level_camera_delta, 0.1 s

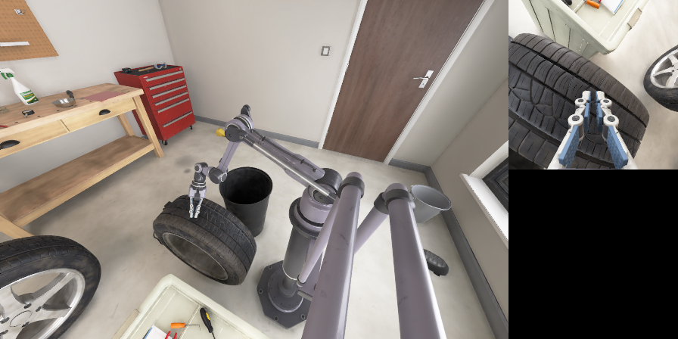R -298 708 502, -22 86 -46, -94 -30 -13, 8. Camera 1396, 0 64 76, 100 0 0

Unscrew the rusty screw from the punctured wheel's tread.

R500501499500500500501
